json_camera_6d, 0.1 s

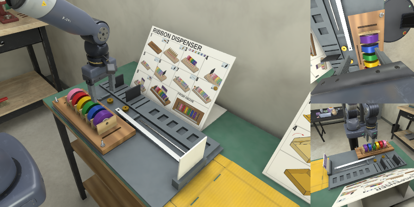R -182 -36 827, -2 79 61, -61 48 -63, 75. Base. Camera 637, 1 -79 -61
{"arm": {"position": [-0.182, -0.036, 0.827], "rotation": [0.794, 0.383, -0.472, -0.608, 0.479, -0.634], "gripper": 0.075}, "base": [0.000, 0.000, 0.000]}

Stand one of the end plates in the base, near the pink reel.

{"arm": {"position": [-0.181, -0.070, 0.859], "rotation": [0.907, 0.269, -0.323, -0.420, 0.550, -0.722], "gripper": 0.040}, "base": [0.000, 0.000, 0.000]}
